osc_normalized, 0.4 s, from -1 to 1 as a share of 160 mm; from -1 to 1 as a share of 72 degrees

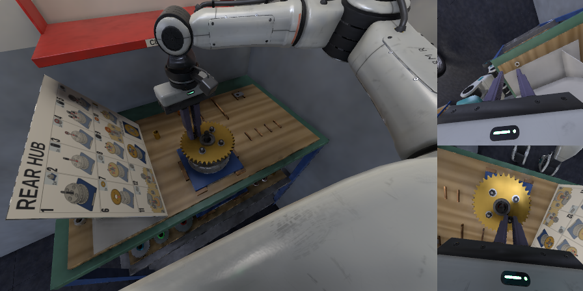R 466 -94 147, 0 0 -100, -18 98 0, 13. L 376 332 224, -3 -10 -99, 97 -25 0, 36. Base. Head -24 52. Camera 139 -30 500, 57 -25 -79, -40 -92 0

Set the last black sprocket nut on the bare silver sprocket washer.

[0.003, 0.023, -0.001, 0.000, 0.000, -0.661, 1.00, 0.000, 0.000, 0.000, 0.000, 0.000, 0.000, 0.44, 0.000, 0.000, 0.000, 0.000, 0.000]
